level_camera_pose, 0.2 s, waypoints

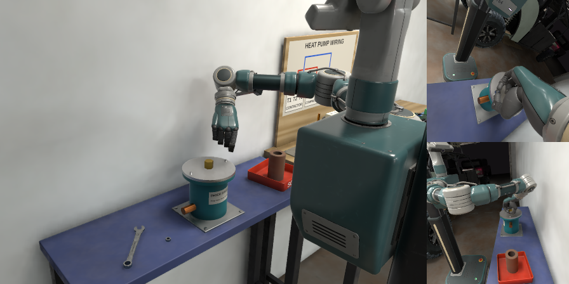R 60 446 1029, 0 100 -5, 2 -5 -100, 2, tips 17 34 106, 18 58 108, 7 45 63, -10 43 56, -22 42 51. Camera 1407, 1 38 93, 100 -2 0
R515611507500600495502495400002t500500500i500500500m500500500r500500500l500500500

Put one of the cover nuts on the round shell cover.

R512611506501600495528494404000t500506498i500495497
